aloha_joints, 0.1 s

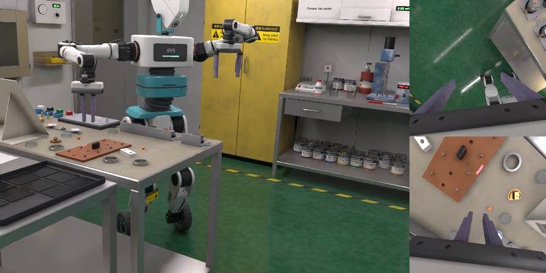R joints 94 82 -97 88 -89 86 37, 412 -532 93, 0 1 -100, -52 -86 -1, 28. L joints 125 51 -101 113 -63 97 -119, 382 219 272, 0 0 -100, 0 -100 0, 128. Torso joints 364. Base. Camera 2217 -1032 512, -82 51 -25, 51 86 5
[2.190, 0.895, -1.770, 1.972, -1.106, 1.689, -2.075, 1.00, 1.638, 1.432, -1.699, 1.538, -1.552, 1.509, 0.646, 0.22, 0.364, 0.000, 0.000, 0.000]

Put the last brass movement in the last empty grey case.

[2.190, 0.895, -1.770, 1.972, -1.106, 1.689, -2.075, 1.00, 1.618, 1.440, -1.681, 1.382, -1.556, 1.504, 0.396, 0.22, 0.364, 0.000, 0.000, 0.000]
